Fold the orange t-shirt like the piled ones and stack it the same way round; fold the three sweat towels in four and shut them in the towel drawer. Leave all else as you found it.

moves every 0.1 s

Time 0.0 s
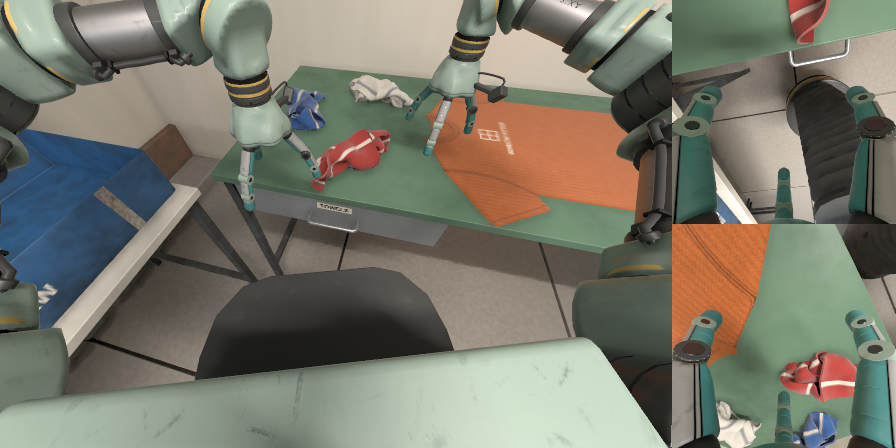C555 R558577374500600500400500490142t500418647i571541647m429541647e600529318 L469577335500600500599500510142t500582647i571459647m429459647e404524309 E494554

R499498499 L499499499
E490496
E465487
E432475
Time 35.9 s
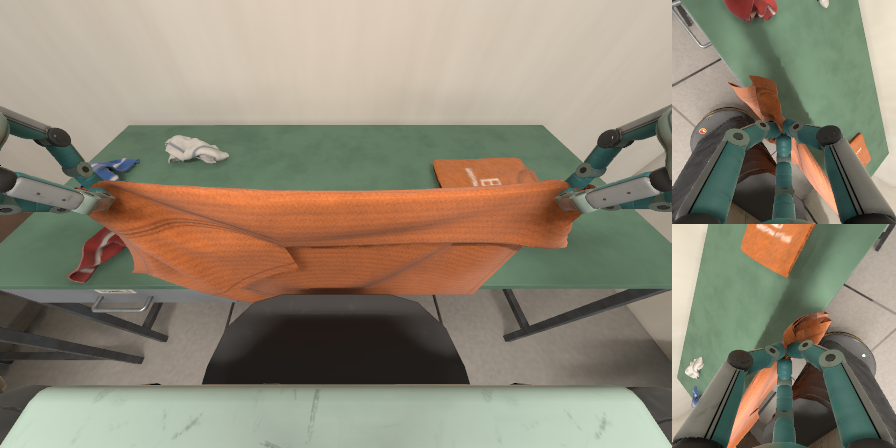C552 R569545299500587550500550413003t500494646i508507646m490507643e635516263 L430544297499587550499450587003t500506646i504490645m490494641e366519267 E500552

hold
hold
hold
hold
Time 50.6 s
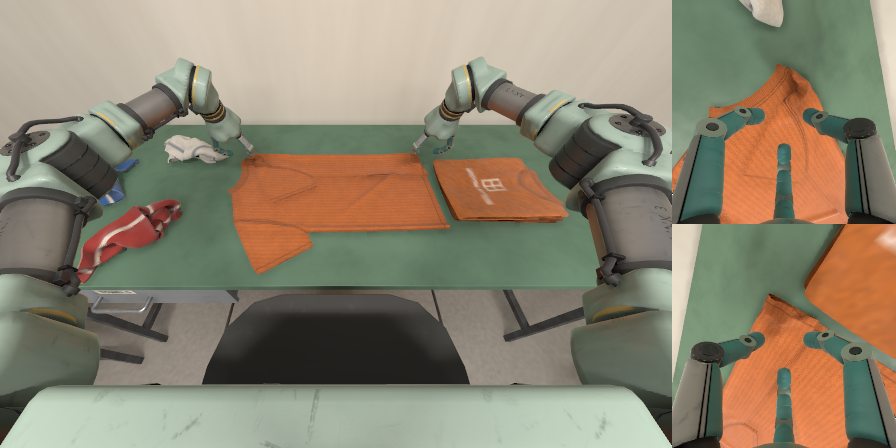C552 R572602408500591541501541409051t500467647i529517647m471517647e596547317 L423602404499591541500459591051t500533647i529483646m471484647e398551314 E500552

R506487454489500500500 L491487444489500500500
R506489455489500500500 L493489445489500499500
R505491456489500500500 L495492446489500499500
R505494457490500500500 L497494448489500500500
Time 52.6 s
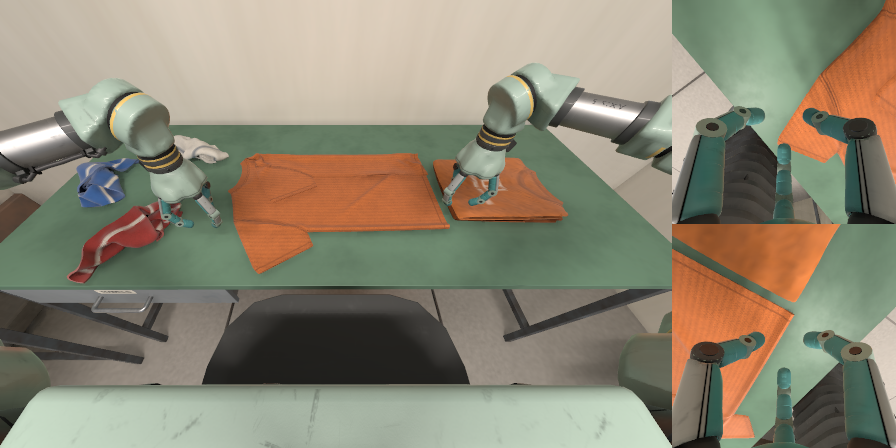C552 R577601352501600501501501400051t500467647i529517647m471517647e621539297 L423601334499600500499500600051t500533647i529483646m471484647e370545288 E500552

hold
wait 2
L500499500
R500500501 L500500502
R500500502
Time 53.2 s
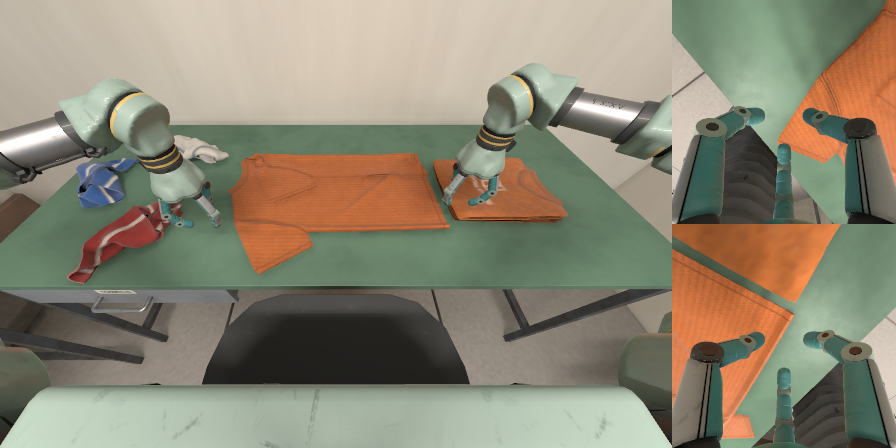C552 R577601353501600501501501400051t500467647i529517647m471517647e621539297 L423601334499600500499500600051t500533647i529483646m471484647e370546288 E500552

hold
L500499500
hold
hold
R499506500t500505500i496497500m504498500 L515507495t500496500i496502500m504502500
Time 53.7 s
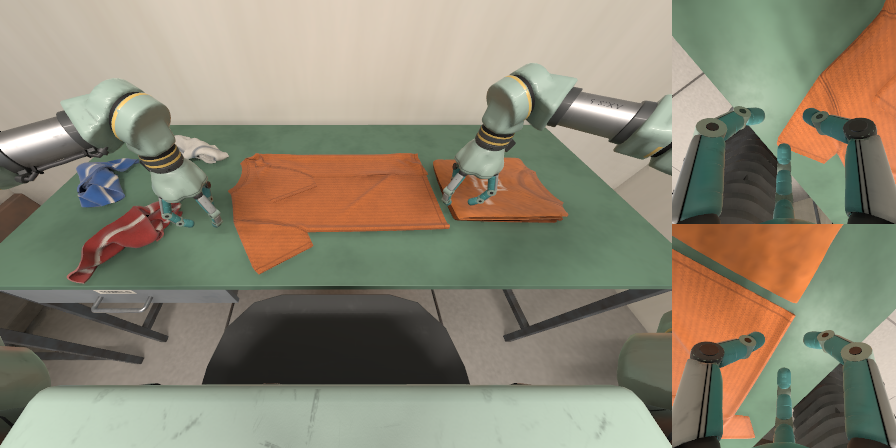C552 R577602353501600501501501400051t500467647i529517647m471517647e621539298 L423601335499600500499500600050t500533647i529483646m471484647e370546288 E500552

R497513501 L529515491t500491498i490506497m511506497
R496519502t500504500i496498500m504497500 L540522488500500499500t500497500i498501500m503501500
R496520503t500507498i490495497m510494497e494509508 L542523488t500491497i490506496m511506496
R496520503500500501500t500501500i499499500m501499500e494510508 L541523488t500502501i502499501m497498501
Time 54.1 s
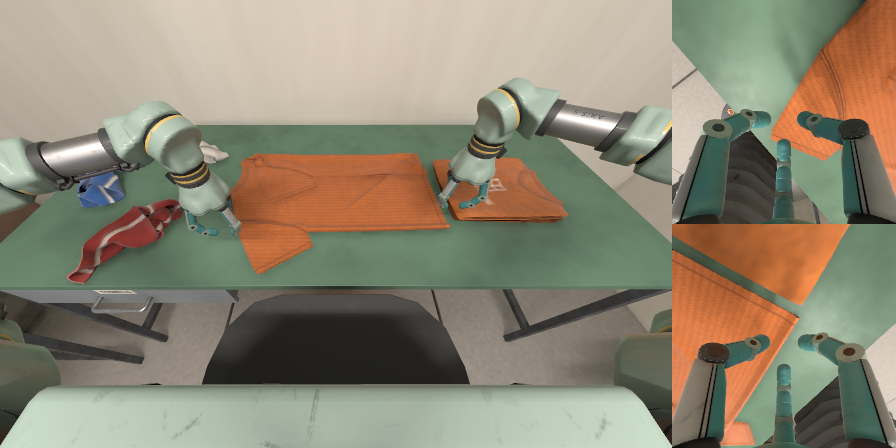C552 R576608354501600501501500400034t500474646i521512645m479512645e620542299 L435608331500600500499500600031t500524645i520488644m481489644e374550293 E500552

R495519502e494508507 L539522489
R496519501i503502501e495510506 L535521489
R496518501 L531520490
R497517501 L526518492
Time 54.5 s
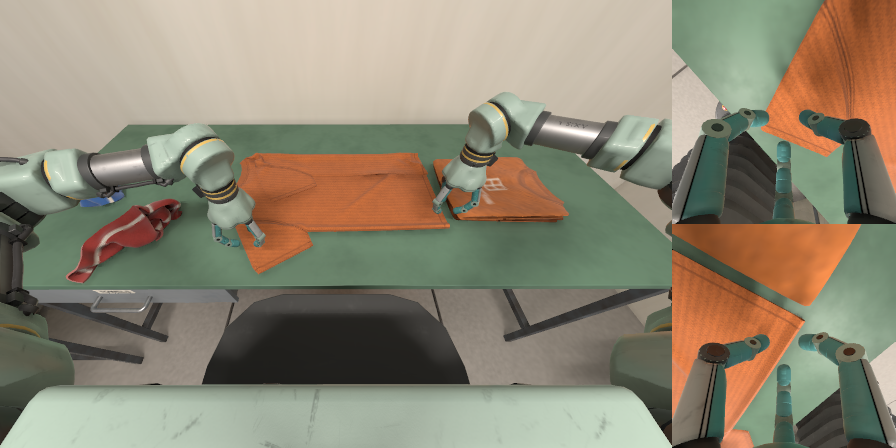C552 R575614355500600500501500400039t500473646i524514646m476514646e619544300 L446615328500600500499500600041t500528647i524486646m475485646e381554300 E500552

R497517501500501500500 L522518493
R498517500 L516517495
R498515500 L511516496
R499515499 L507515497
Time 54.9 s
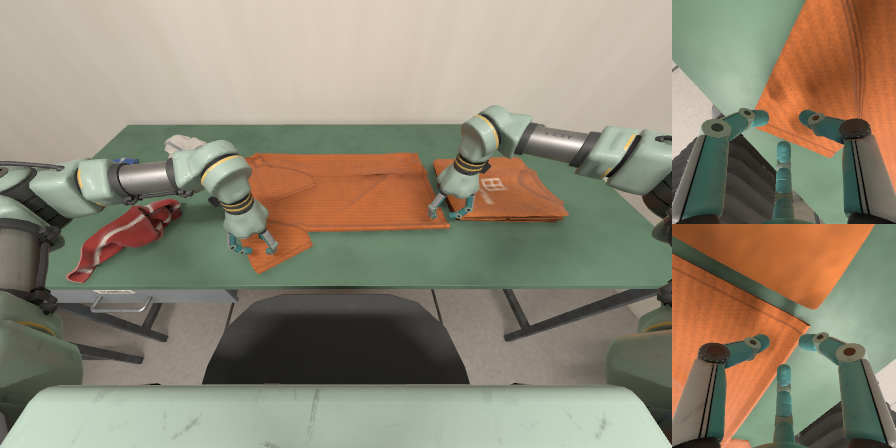C552 R574620356500600500500500400039t500473646i524514646m476514646e618547301 L451621327500600500499500600041t500528647i524486646m475485646e385559304 E500552

R499514499 L503514498
R500514499 L501513499
R500513499 L500512499
R500512499 L500511499
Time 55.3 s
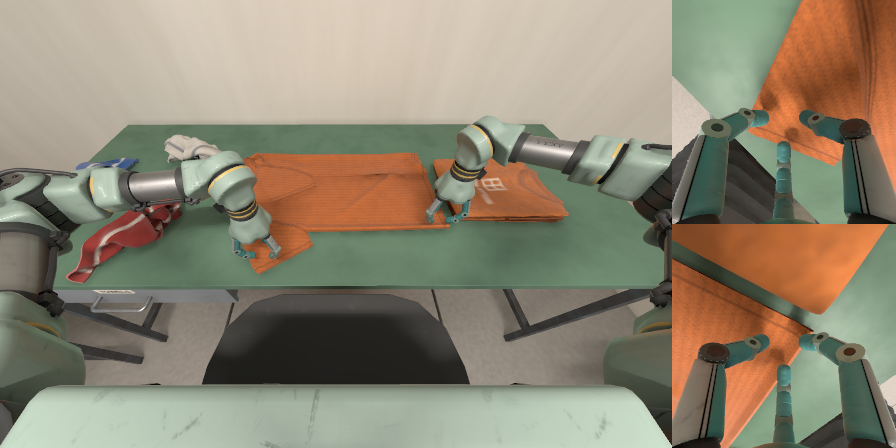C552 R574625356500600500500500400039t500473646i524514646m476514646e618550302 L452625327500600500499500600041t500528647i524486646m475485646e386562304 E500552

R499512499 L500510499
R499511499 L500509499
R500510499 L500508499
R500507499 L500505499
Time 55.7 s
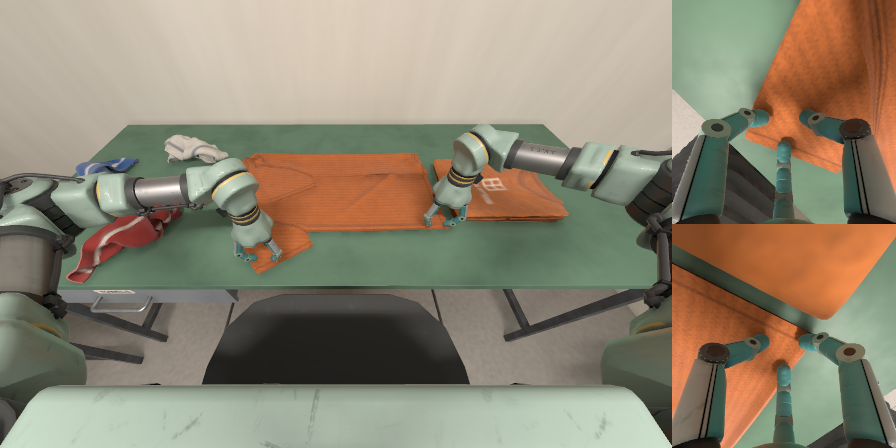C552 R574629356500600500500500400039t500473646i524514646m476514646e617552302 L452629327500600500499500600041t500528647i524486646m475485646e386564304 E500552

hold
L500500499
Rt500499500
Lt500501500i501499501
Ri501500501
Rt500504500i497498500m504498500 L501500499t500495500i497502500m503502500
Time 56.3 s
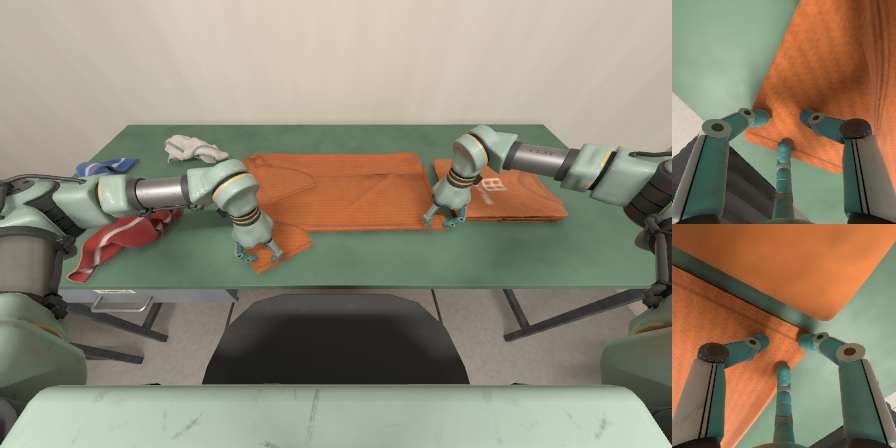C552 R574629356500600500500500400039t500472646i524514646m476514646e617553303 L452629327500600500499500600041t500529646i524486646m475485646e386564304 E500552

R498500499 L502500499t500495500i496502500
R497501499t500504500i496498500m504498500 Lt500495500i496502500m504502500
R497501499t500504500i497498500m504498500 L502500499t500495500i496502500m503502500
R497501499t500504500i497498500m504498500 L502500499t500495500i496502500m503502500
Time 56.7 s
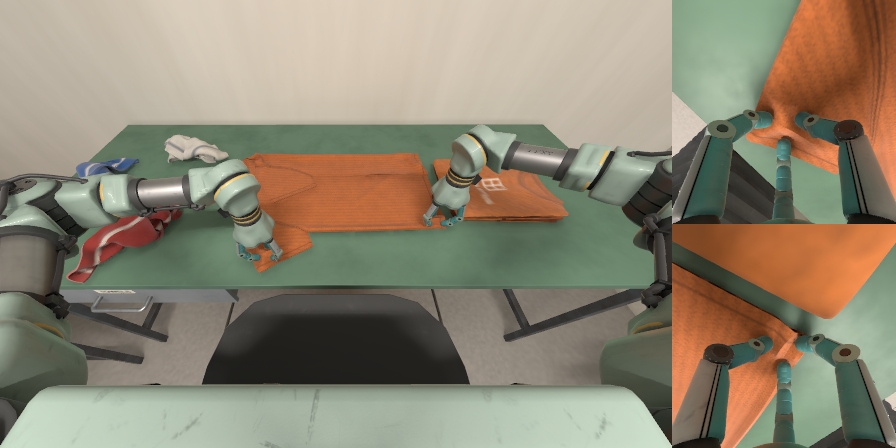C552 R573629356500600500500500400029t500478646i520511646m481511646e617553303 L453629327500600500499500600031t500522647i520488646m479488646e386565305 E500552

R497501498t500504500i497498500m504498500 L503500499t500495500i496502500m503502500
R497501498t500504500i497498500m504498500 Lt500495500i496502500m503502500
R497501498t500504500i497498500m503497500 L502500499t500495500i496502500m503502500
Rt500504500i497499500m503497500 L502500499t500495500m503502501
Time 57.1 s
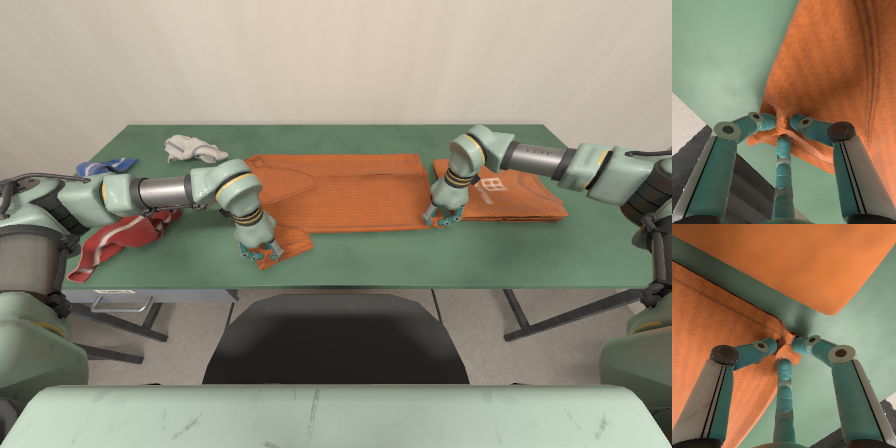C552 R572629356500600500500500400020t500482646i516509646m485509646e617553303 L454629327500600500499500600021t500516647i516491646m483490646e387565305 E500552

R498501498t500504500i497499500m503497500 Lt500495500i496502501m503502501
R498501498t500504501i497499501m503498501 L502501499t500495500i496502500m504503500
R498501498t500504500m503498500 Lt500494500i496503500m505503500
R498501498t500505500i497498500m504498500 L501501499t500494500i495503500m505503500
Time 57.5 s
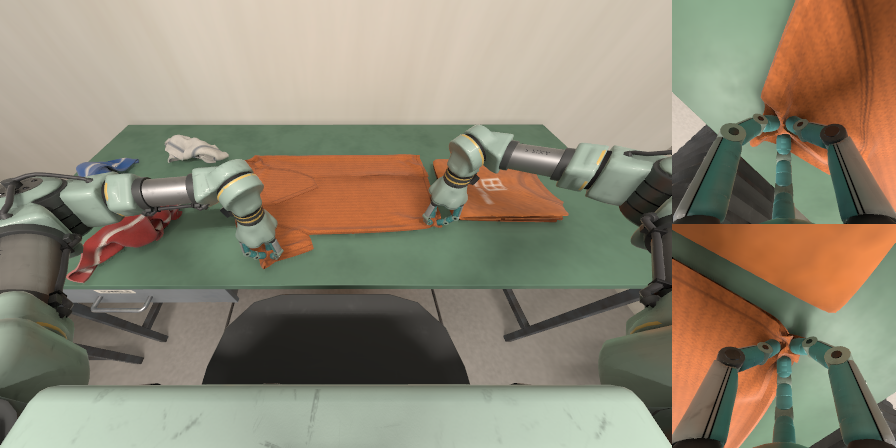C552 R572629356500600501500501400012t500487647i514508647m488507647e616553303 L454629327500600500499500600010t500510647i512493647m487492647e387565306 E500552

Rt500506500i496498500m504497500 Lt500494500m504503500
Ri496498500m504497500 Lt500494500i495503500m505503500
R499502499t500506500i496498500m504497500 Lt500498499i494503499m505504499
Rt500502499i495497500m505497500 L500502498i498502499m506504499
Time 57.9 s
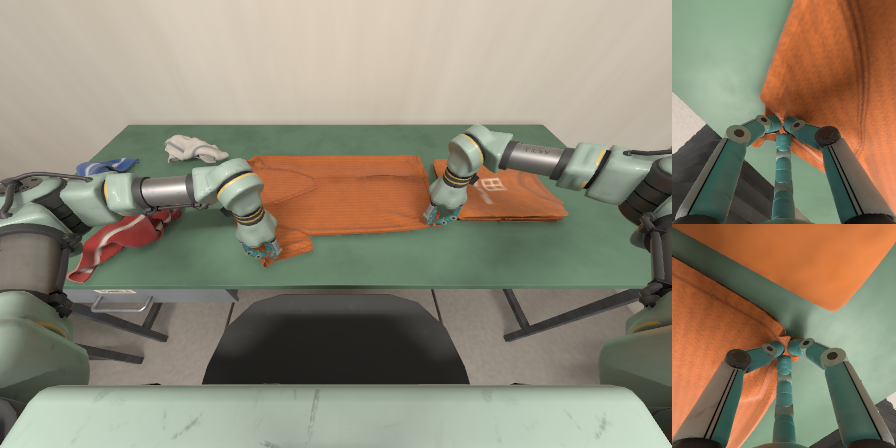C552 R571629356500600501500501400006t500491648i511507647m491506648e616553304 L454629328500600500499500600006t500509648i510494648m490494648e388565306 E500552

Ri495497499m506496499 Lm507505498
Ri496497499m501498499 Lt500489495i489506494m510506494
Rt500516492i483491489m517490488 L500502499t500477487i474514481m524514481
Rt500528483i470483475m530483474 Lt500467476i463521465m535521465
Rt500535474i462478462m538478460 Lt500465473i461523460m537522460
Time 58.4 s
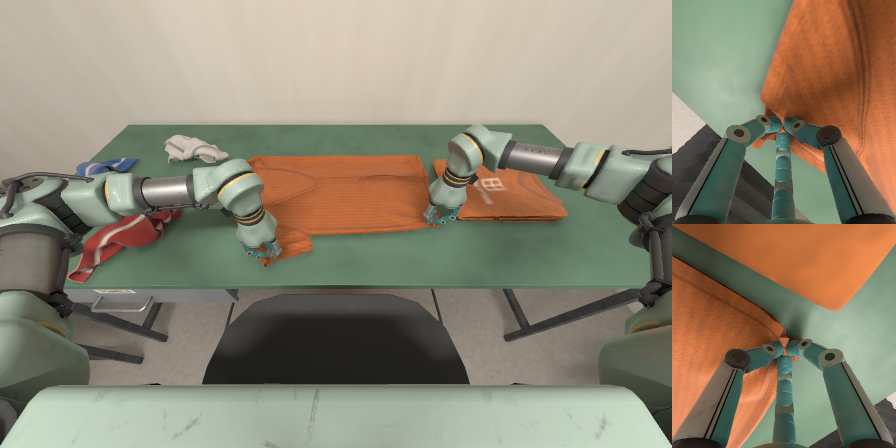C552 R571629356500600500500500400003t500491647i509506647m493505647e616553304 L454629328500600500499500600003t500508647i509495647m492495647e388565306 E500552

Li461523461m537522461
Rm537477461 Lt500466474
hold
Rt500533475
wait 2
R500499498 L500496499
R500496498 L500491500
R501493499 L500485501
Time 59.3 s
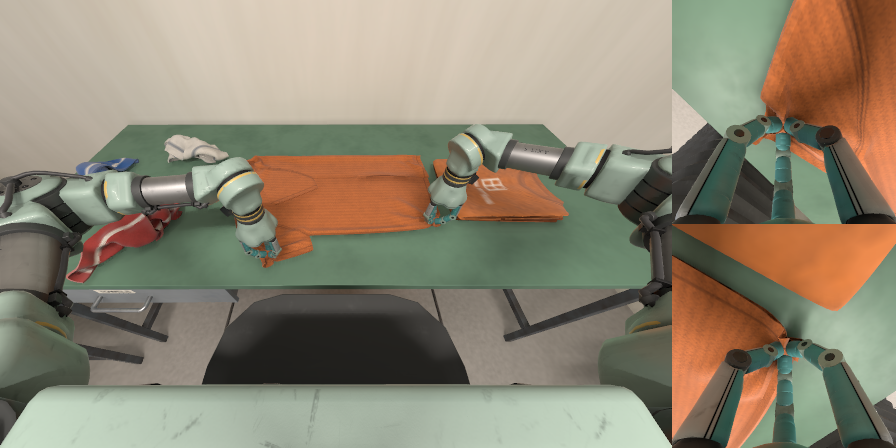C552 R571628356500600500500500400001t500492647i509506646m494505646e616553304 L454628327500600500499500600003t500508647i509495647m493494647e388564306 E500552

R501490500 L500481503
R501489500 L499479504
R500489501 L499479505
R500489502 L499478507
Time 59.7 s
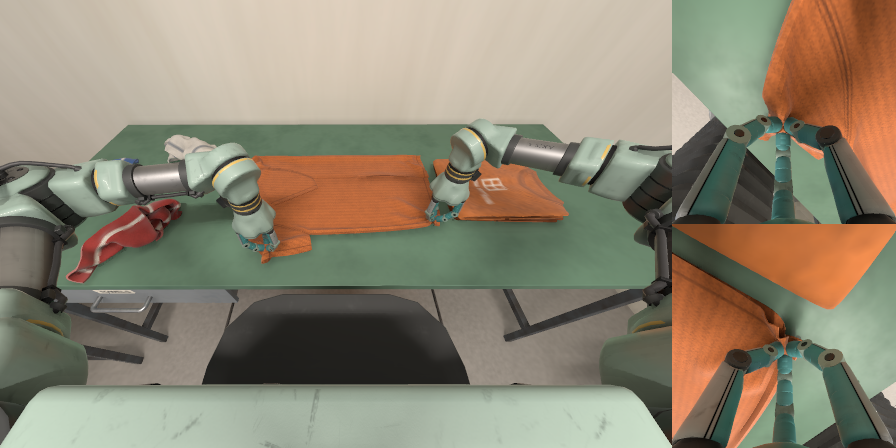C552 R572626356500600500500500400001t500492647i509506646m494505646e616551303 L454621329500600500499500600003t500508647i509495647m493494647e388560306 E500552

R500489503 L500476509
R500490504 L500474513
R500490504 L500472516
R499491504 L500472519
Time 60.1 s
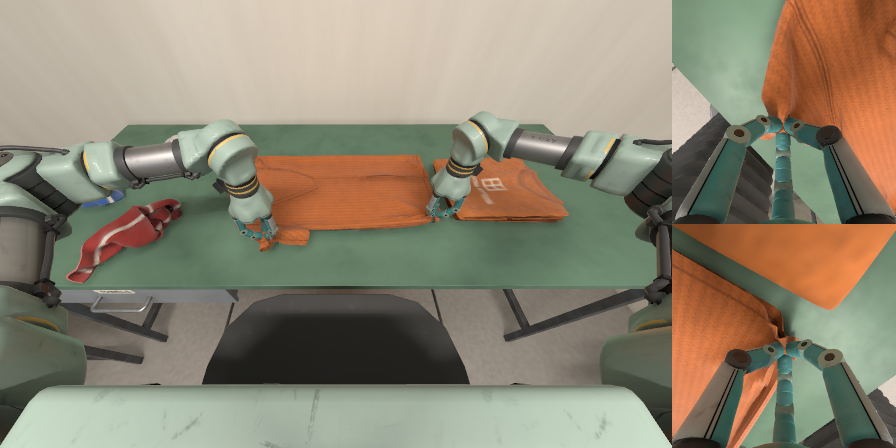C552 R572623358500600500500500400001t500492647i508506646m494505646e615550304 L454613333500600500499500600003t500508647i509495647m493494647e389555307 E500552

R499491505 L500472521
R499491505 L499474522
R500492506 L499476523
R500493506 L499479524
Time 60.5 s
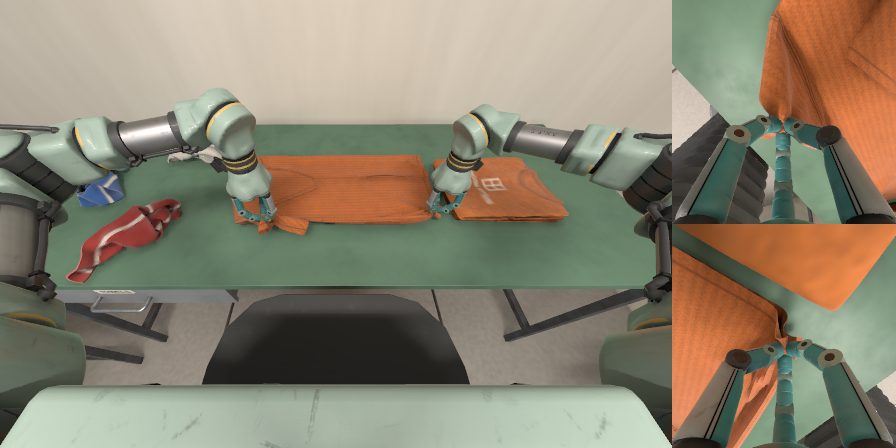C552 R572620360500600500500500400001t500492647i508506646m494505646e614548305 L454605341500600500499500600003t500508647i509495647m493494647e391549309 E500552

R500494506 L500481526
R500494507 L499482527
R500495507 L500484528
R500495508 L499485530501500500500
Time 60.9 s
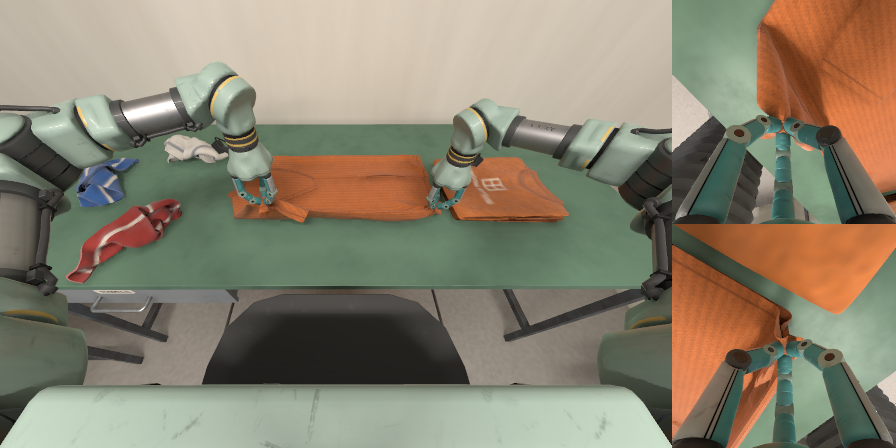C552 R572619363500600500500500400001t500492647i508506646m494505646e613548306 L454600350500600500499500600003t500508647i509495647m493494647e394545311 E500552

R499496509 L499486532
R499496509 L499487534
R499496509 L499489533
R500497506 L500493523
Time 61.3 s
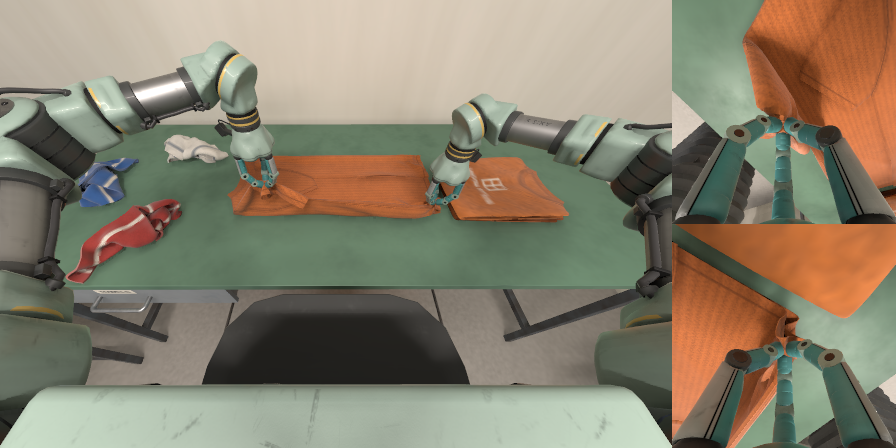C552 R572618366500600500500500400001t500492647i509506646m494505646e611547307 L454596361500600500499500600003t500508647i509495647m493494647e400542314 E500552

L500496512
hold
L499498500
hold
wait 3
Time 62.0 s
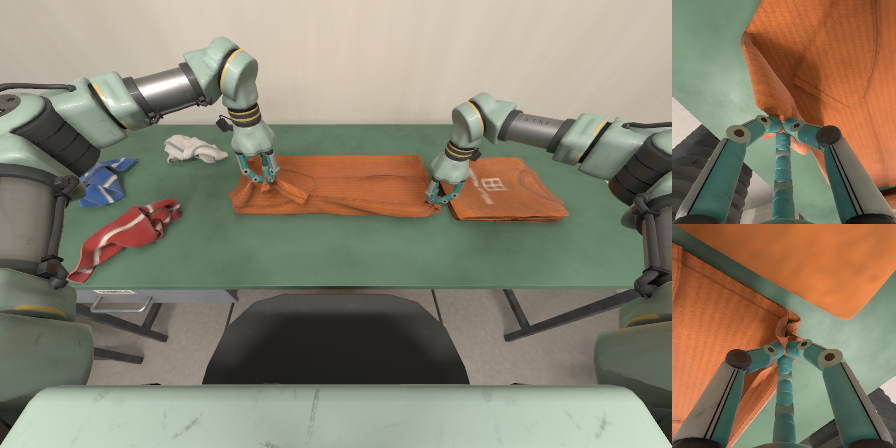C552 R572618366500600500500500400001t500492647i508505646m494505646e610547308 L454596363500600500499500600003t500508647i509495647m493494647e402541315 E500552

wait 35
L500499501
R500499503499500500500 L500502513501500500500
R500499507498500500500 L499505526502500500500
R500500510497500500500 L499508535
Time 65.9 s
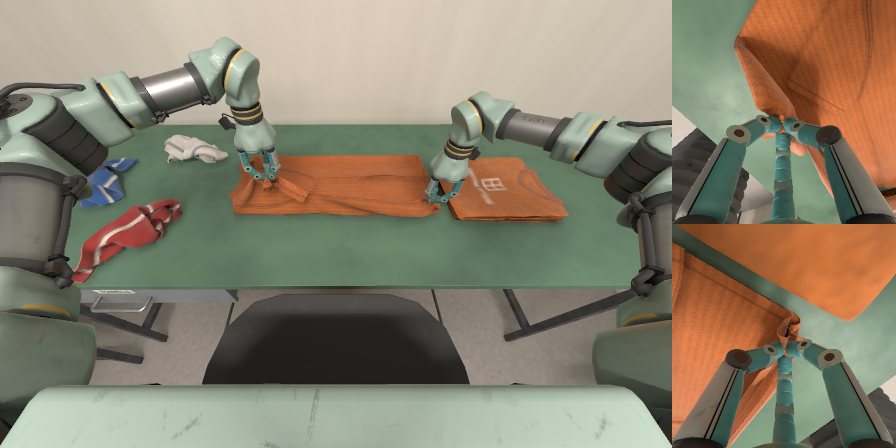C552 R572618368500600499500499400001t500493647i508505646m494505646e609547309 L454597369500600501499499600003t500508647i509495647m493494647e404541317 E500552

R500500511497500500500 L498510538503500500500
R500501511497500500500 L499511536504500500500
R500500510497500500500 L498512534504500500500
R500500509 L498512530504500500500
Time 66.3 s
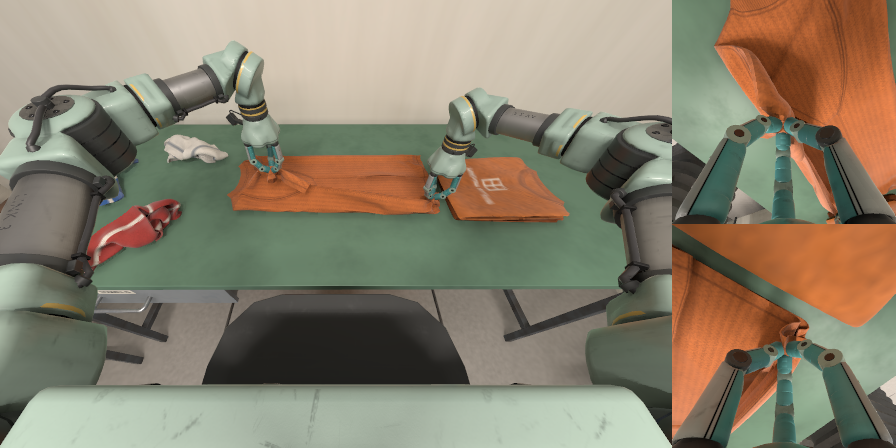C552 R572619372500600495500495400001t500493647i508506646m494505646e605547312 L453601381500600504499496600003t500508647i509495647m493494647e411543320 E500552

R500501508498500500500 L499513528504500500500
R501502508497500500500m536478462 L499513525
R500502508 L500514523503500500500
R500502507497500500500 L500516521503500500500
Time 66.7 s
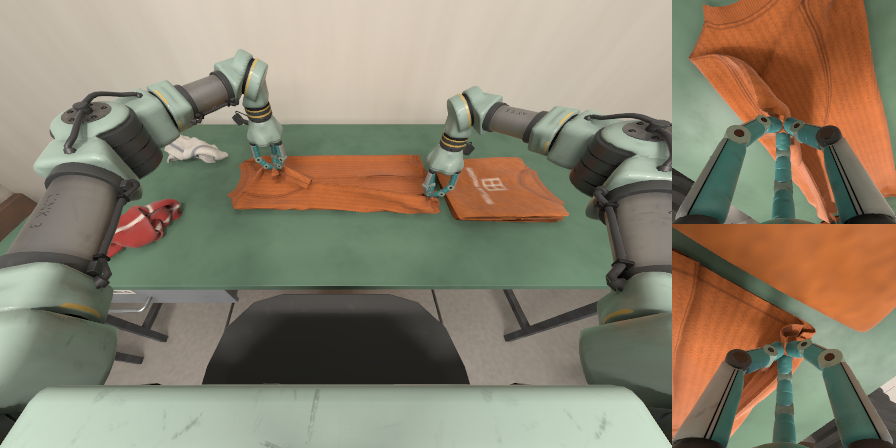C552 R572620375499600492500492400001t500492647i508505646m494505646e600548314 L453606390500600507499493600003t500508647i509495647m493494647e418546323 E500552

R500502507 L499517520504500500500
R501503506498500499500 L499517518
R500503506498500499500 L499518516503500500500
R500504506498500500500 L500519515503500500500
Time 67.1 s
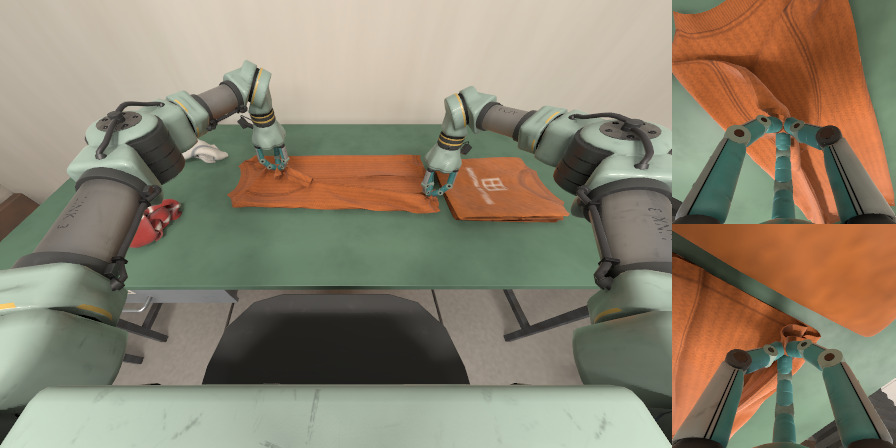C552 R572621377500599489500489401001t500493647i508506646m494505646e596549317 L453612396501599510499490599003t500508647i509495647m493494647e424550324 E500552

R500504505498500500500 L500521513503500500500
R500505505498500500500 L500522511503500500500
R500504504498500500500 L500520508503500500500
R500503502 L499515504
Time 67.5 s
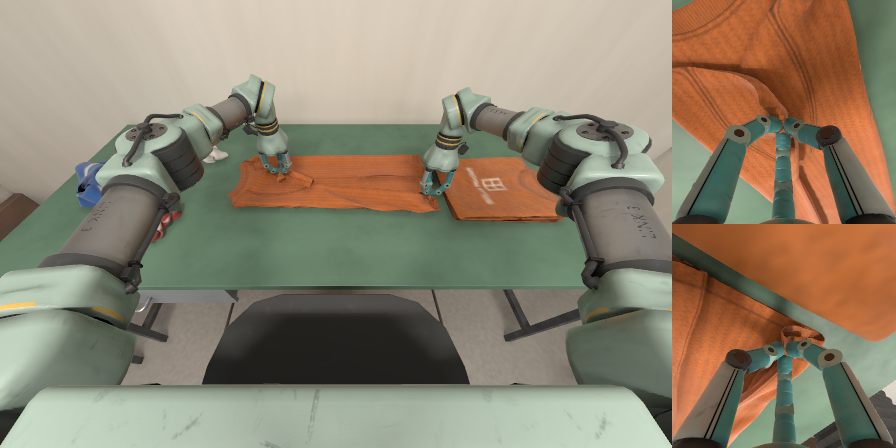C552 R572623379499599487500487401001t500493647i508506646m494505646e592551319 L453619401501599513499487599003t500508647i509495647m493494647e430555325 E500552

hold
hold
L500499497501500500500
hold
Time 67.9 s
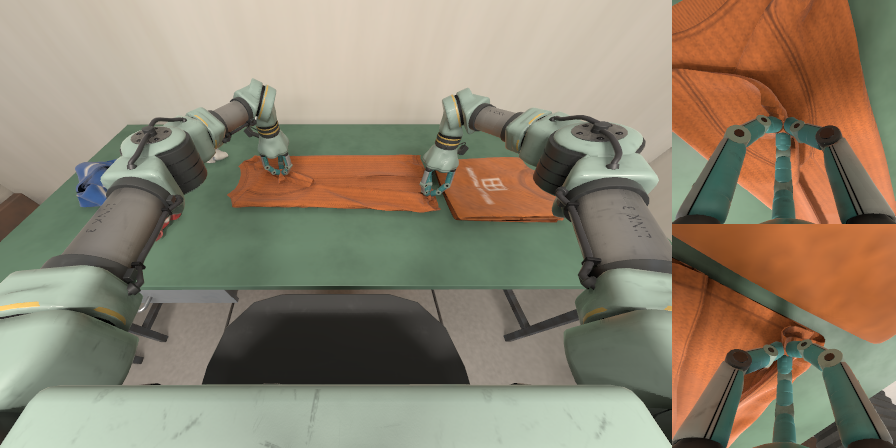C552 R573624379499599487501487401001t500493647i508505646m494505646e591551319 L453621401501599514499486599003t500508647i509495647m493494647e430556326 E500552

hold
hold
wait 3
R499498497 L499498496
hold
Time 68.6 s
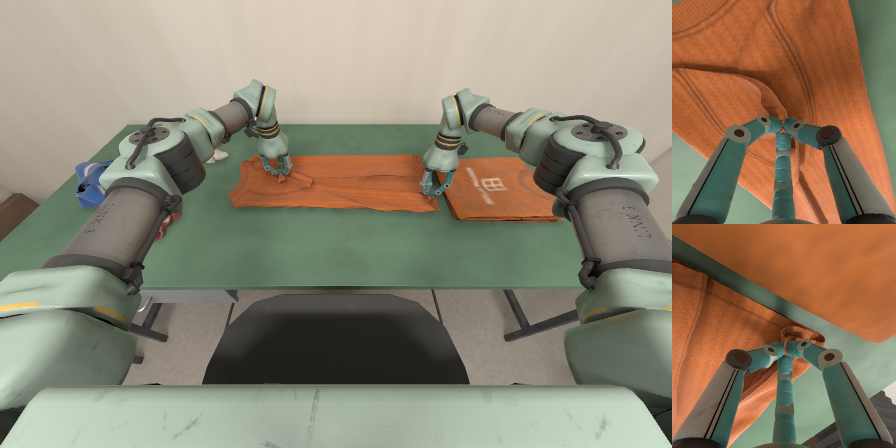C552 R572624379499599487501487401001t500493647i508505646m494505646e591551319 L453621401501599514499486599003t500508647i509495647m493494647e430556325 E500552

hold
hold
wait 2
R501499503501500500500 L499500498501500500500
R502499508503500500500 L500502498503500500500
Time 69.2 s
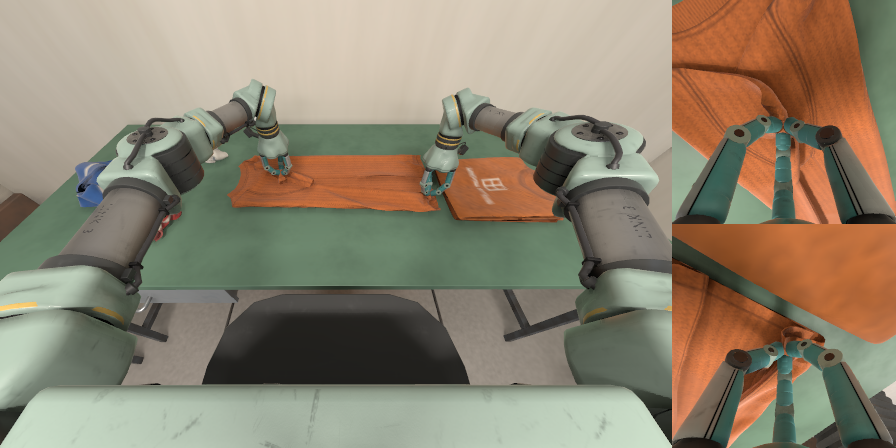C552 R573624380499599487501487401001t500493647i508505646m494505646e591551319 L453621401500599515499485599003t500508647i509495647m493494647e429556325 E500552

R503500511505500500500 L500503498504500500500
R503500512506500499500 L499503498504500500500
R503499511507500499500 L499502499504500500500
R502499509506500500500t500532476i464479464m536478463 L499501499504500500500i462522462m536522462
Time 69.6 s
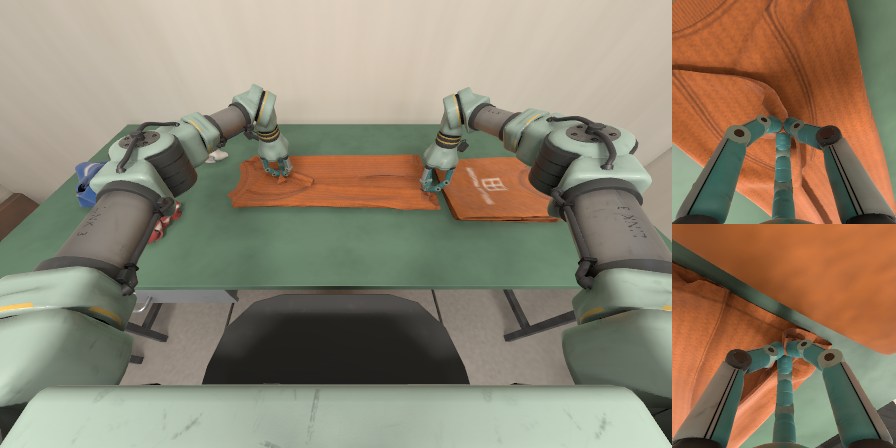C552 R574624384500600493501493400001t500493647i508505646m494505646e590552320 L453622401500598519499481598003t500508647i509495647m493494647e426558324 E500552

R502499508505500500500t500520485i474485477m525484477 L500501500504500500500t500478484i472516476m526516476
R502499506504500500500t500497496i497498494m501498494 L499500501504500500500t500502495i496502493m502503493
R501499505t500479500i515509500m482509500 L499500502503500500500t500520499i515491499m483492499
R501498504502500500500t500477501i519511501m479512501 L499500502503500500500t500523501i518489501m480489501
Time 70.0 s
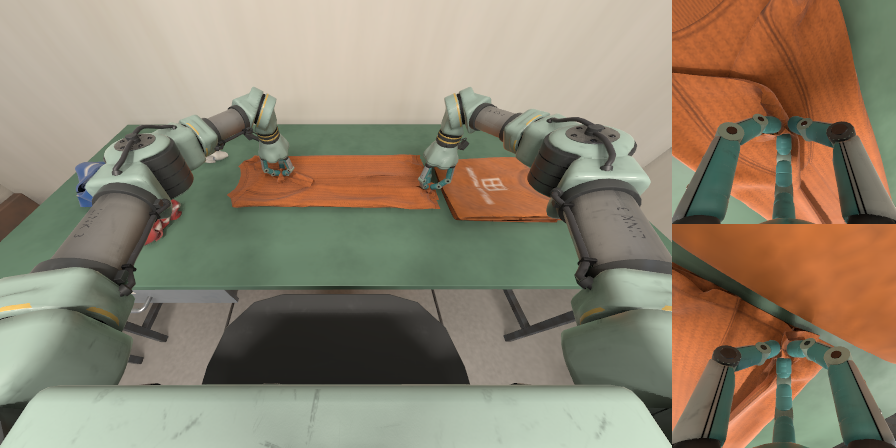C552 R574624387500600497501497400019t500480645i515509645m486508644e590552320 L453623402500597523499477597020t500519645i515491644m485492644e424559324 E500552

R500498503502500500500t500480502i518511503m480511503 L500500503503500500500t500520502i519489503m481489503
R500498502502500500500t500493500i508504501m491505501 L500500503t500507500i508495501m491495501
R500498502502500500500t500499500m498501500 L500499504503500500500m498499501
R500498502502500500500t500502500m501500500 L499499505503500500500t500498500i499500500
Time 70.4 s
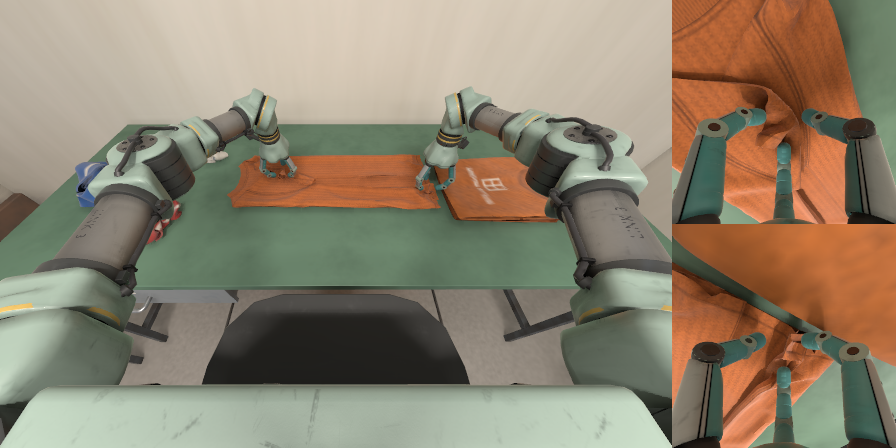C552 R575624389500600499501499400047t500468646i527515646m473516646e589553320 L453623404500597525499475597047t500532646i527484646m473484647e424559324 E500552

R499498502502500500500 L499499506503500500500i499501500
R499498502502500500500 L499499506503500500500
R499498502502500500500 L499498506503500500500
R500498502502500500500 L499498506503500500500
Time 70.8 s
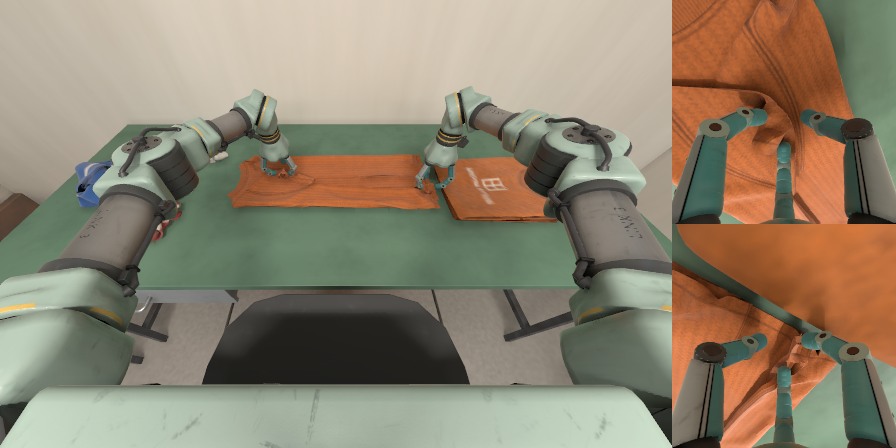C552 R575624390499600501501501400045t500470646i527515646m474515646e589553320 L453623407500596528499472596045t500530646i526485646m473485647e426560324 E500552

R500497502502500500500 L499498506503500500500
R500497503502500500500 L499498507503500500500
R499496504503500500500 L499497507503500500500
R499494505504500500500 L498495508504500500500
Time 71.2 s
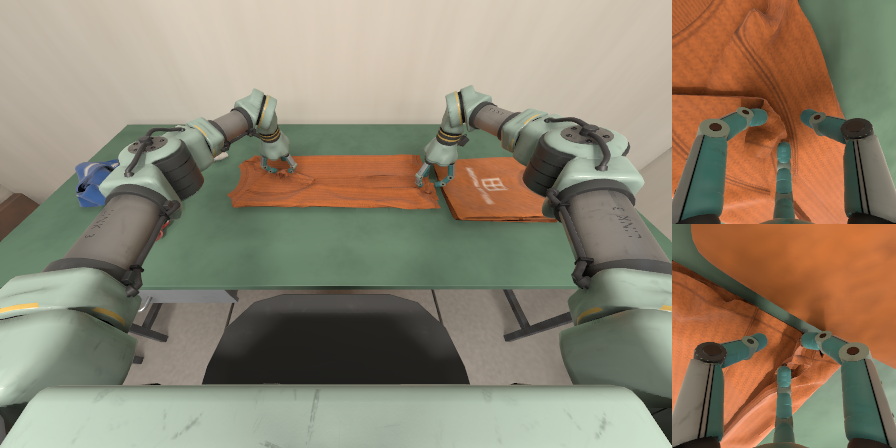C552 R575623392499600504501504400045t500470646i527515646m474515646e588553320 L453623410500595531499469595045t500530646i526485646m473485647e428560325 E500552

R499491506504500500500 L498492509504500500500
R500487506504500500500 L498488509504500500500
R499484505504500500500 L498485507504500500500
R499482503504500500500 L498484505504500500500
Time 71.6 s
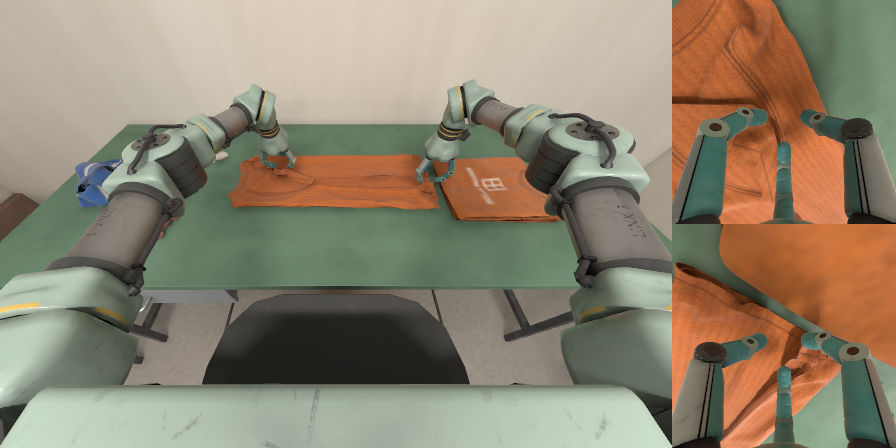C552 R575620395499600508501508400045t500470646i527515646m474515646e588552320 L452620413500594535499465594045t500530646i526485646m473485647e429559325 E500552

R500481500 L497482502
R501479497 L497481499502500500500
R503476494 L496478496
R505473491 L496476494
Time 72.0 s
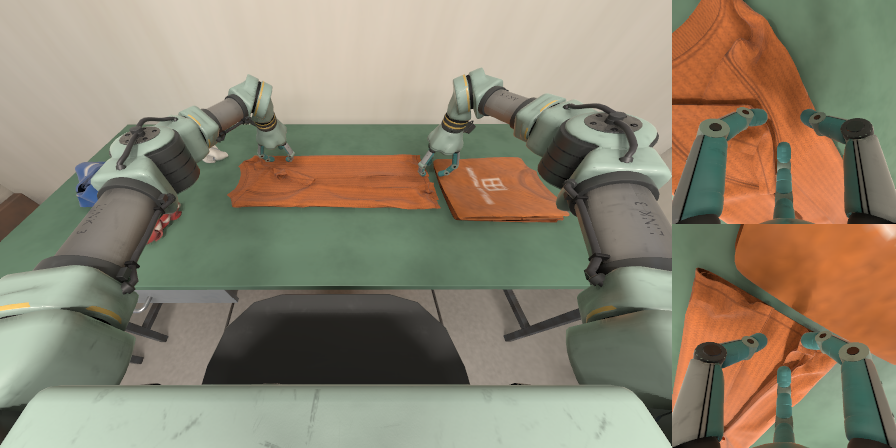C552 R575613395499599510500510401045t500470646i527515646m474515646e591548319 L451614414500593537499463593045t500530646i526485646m473485647e427556325 E500552

R507470488 L496473491
R508468485 L496471489
R510465483 L495468487
R510464481 L495468486
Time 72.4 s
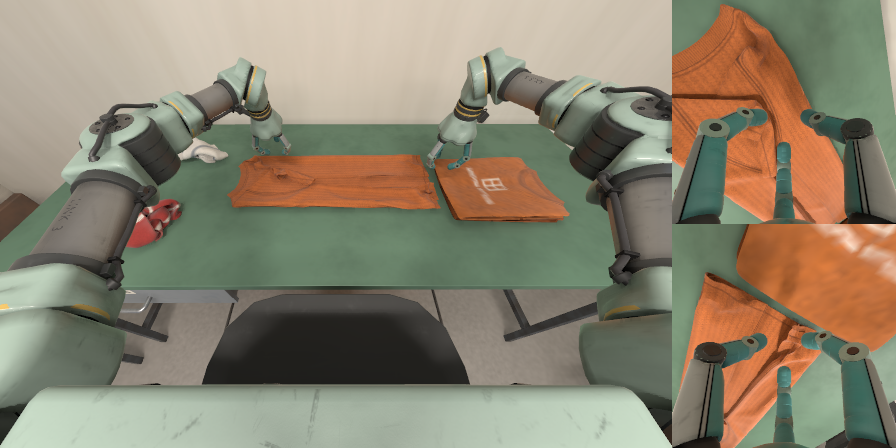C552 R578603390499599510501510401045t500470646i527515646m474515646e596541316 L450605411500593538499462593045t500530646i526485646m473485647e422551324 E500552

R507473485 L496476488
hold
R501494496
hold
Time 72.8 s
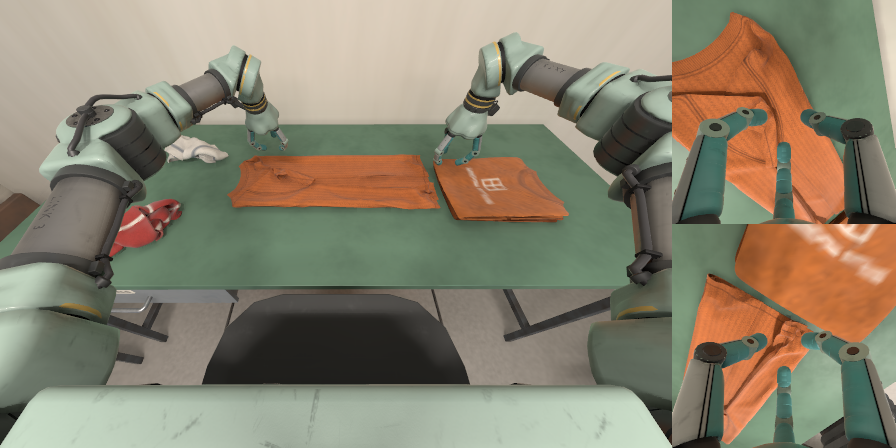C552 R580598388499599510501510401045t500470646i527515646m474515646e600537314 L449600409500593538499462593045t500530646i526485646m473485647e419547323 E500552

hold
hold
hold
R491505495 L493504485497500500500
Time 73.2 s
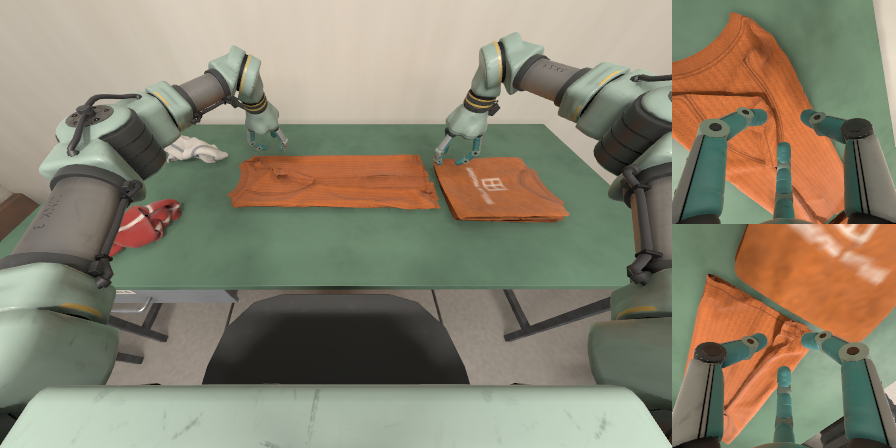C552 R580598388499599510500510401045t500470646i527515646m474515646e600537314 L449600409500593537499463593045t500530646i526485646m473485647e418547323 E500552

R483513493499500499500 L486510472493500500500
R476519491498500499500 L481515463490500500500
R474520491497500499500 L480517461489500500500
R475519491497500500500 L481517462489500500500
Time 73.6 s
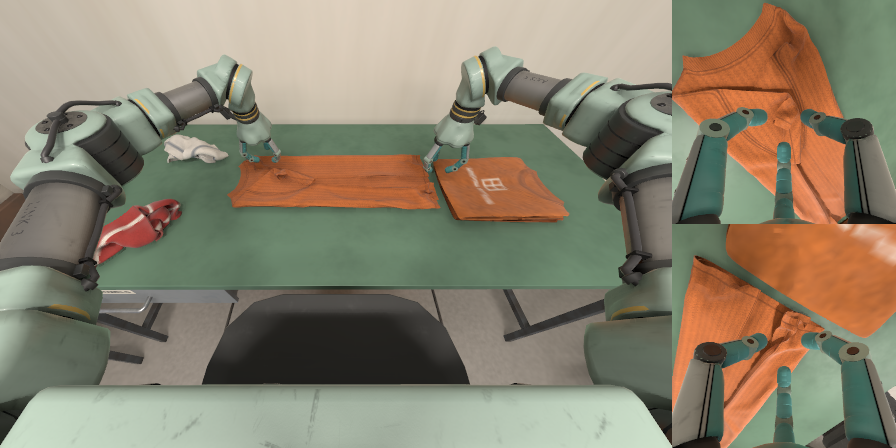C552 R573604386500600508500508400045t500470646i527515646m474515646e599540315 L444605398500596528499472596045t500530646i526485646m473485647e410548320 E500552

R477519491497500500500 L483517464489500500500
R479519492497500500500 L485517468488500500500
R481519492497500500500 L486516471488500500500
R484519493497500500500 L488516475488500500500
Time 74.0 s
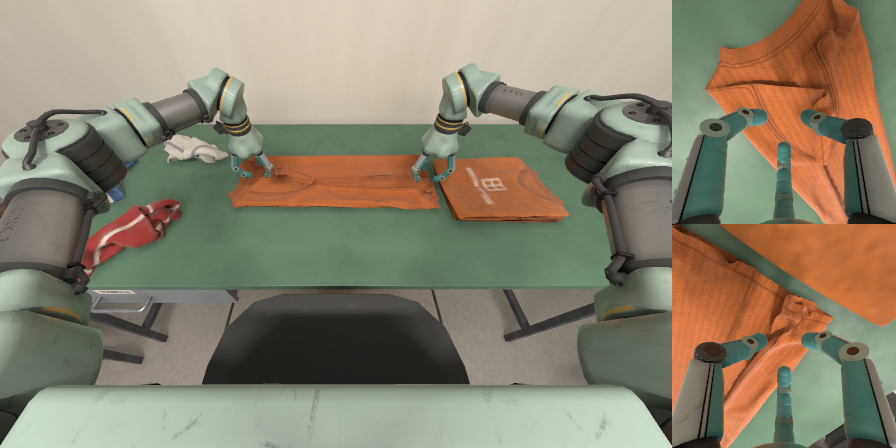C552 R566611383500600504500504400045t500470646i527515646m474515646e596543317 L439611388500599515499485599045t500530646i526485646m473485647e404550317 E500552

R486518493497500500500 L489516478489500500500
R489517494497500500500 L491516483489500500500
R492518495497500500500 L493516487489500500500
R494518496 L495517491492500500500
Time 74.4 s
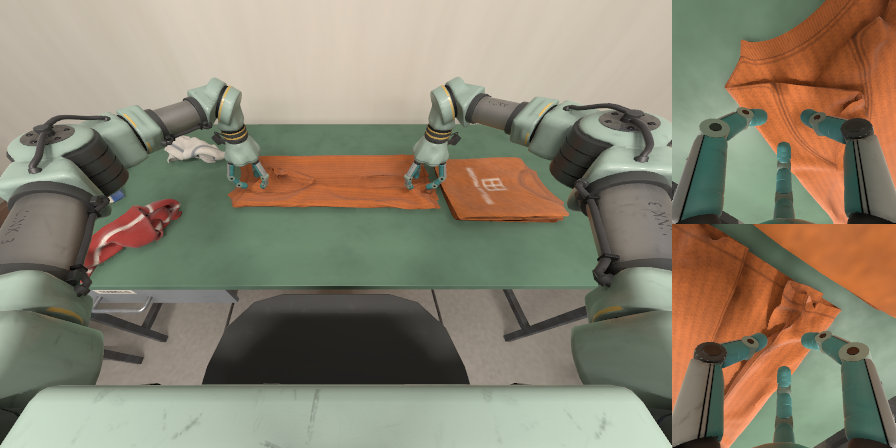C552 R563617382500600501501501400045t500470646i527515646m474515646e594547318 L436617382500600503499497600045t500530646i526485646m473485647e404551317 E500552

R495518496 L497518494
R497519496 L497518495
R497518496 L498518496
R498518496 L498518496
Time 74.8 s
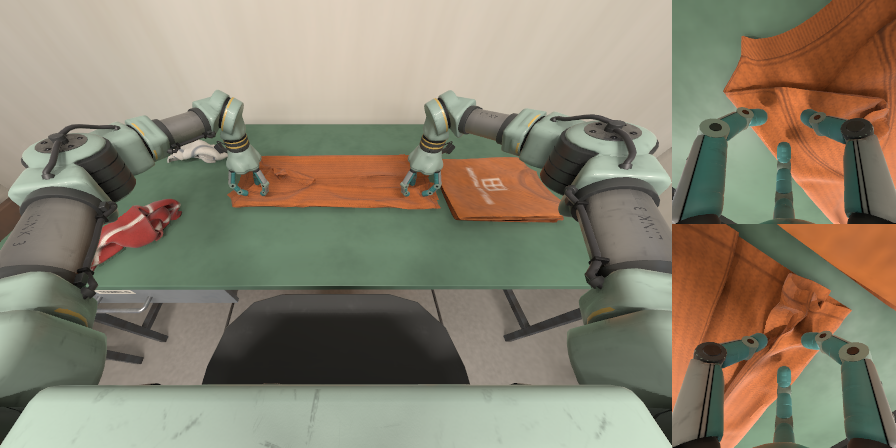C552 R561624381500600500501500400045t500470646i527515646m474515646e593550319 L435624381500600500499500600045t500530646i526485646m473485647e405555317 E500552

R498516496 L498517497
R499513497 L498513497
R499509497 L499509498
L499504498
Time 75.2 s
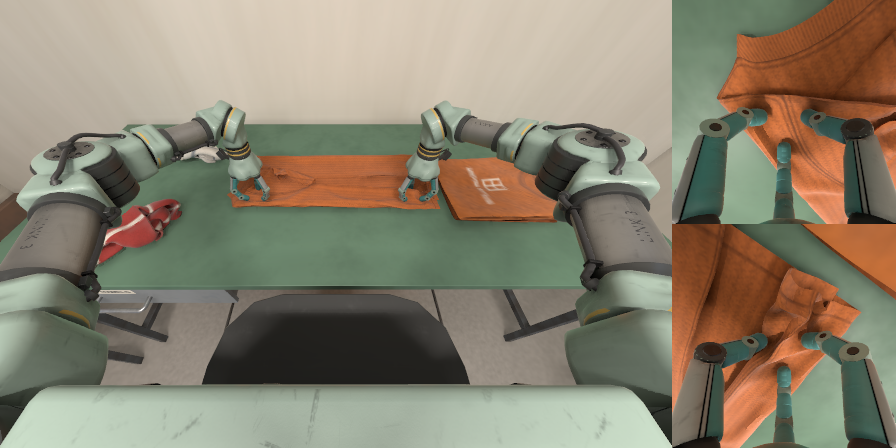C552 R561628380500600500501500400045t500470646i527515646m474515646e593553319 L435628381500600500499500600045t500530646i526485646m473485647e404558317 E500552

R500501498
R500500498i499500500
R500500497 L500500497m501500499
R500500496m500500501 L500500496t500501500
R500499495 L500500494
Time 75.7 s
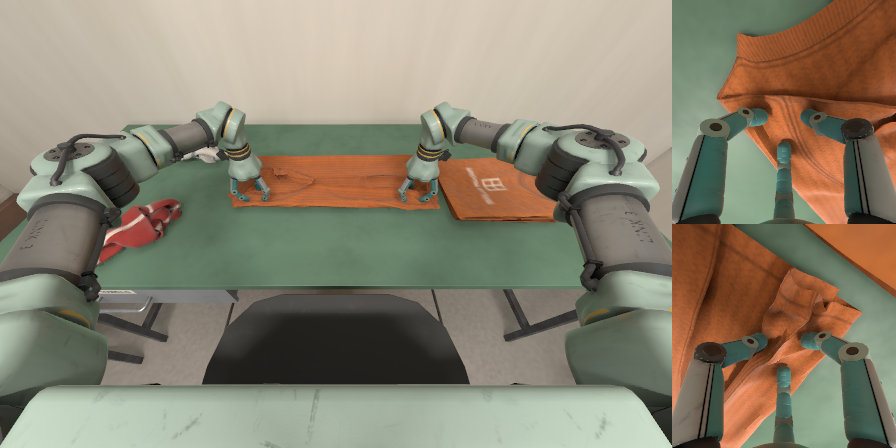C552 R561629380500600500501500400044t500470646i526515646m474515646e593554319 L435628380500600501499499600045t500530646i526485646m474485646e404558317 E500552

R500499493m499501501 L500500492i501499501
R500499491 L500499491
R500500489 L500499489
R500500488m499502501 L500499487i501498501m500499501
